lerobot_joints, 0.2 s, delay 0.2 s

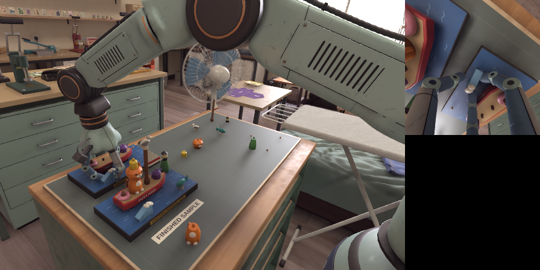R joints -13 59 58 -8 62 15, 629 117 48, -4 -12 -99, 100 3 -4, 35, tips 0 -25 147, 20 12 146, -24 13 147. Torso joints 313. Base. Camera 136 400 433, 52 -73 -44, -80 -60 6
{"j1.pos": -12.7, "j2.pos": 58.7, "j3.pos": 58.1, "j4.pos": -8.0, "j5.pos": 62.4, "j6.pos": 15.0, "grip.pos": 24, "thumb_x.pos": 0.0, "thumb_y.pos": -25.1, "thumb_z.pos": 146.6, "index_x.pos": 20.4, "index_y.pos": 12.3, "index_z.pos": 145.6, "middle_x.pos": -23.5, "middle_y.pos": 13.2, "middle_z.pos": 146.9, "t1.pos": 313.4, "forward.pos": 0.0, "left.pos": 0.0, "turn_left.pos": 0.0}

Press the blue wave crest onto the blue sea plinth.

{"j1.pos": -13.1, "j2.pos": 53.2, "j3.pos": 58.6, "j4.pos": -7.7, "j5.pos": 67.7, "j6.pos": 14.2, "grip.pos": 41, "thumb_x.pos": 0.0, "thumb_y.pos": -33.2, "thumb_z.pos": 146.6, "index_x.pos": 37.0, "index_y.pos": 19.0, "index_z.pos": 147.5, "middle_x.pos": -28.8, "middle_y.pos": 18.7, "middle_z.pos": 146.5, "t1.pos": 313.3, "forward.pos": 0.1, "left.pos": 0.0, "turn_left.pos": 0.0}
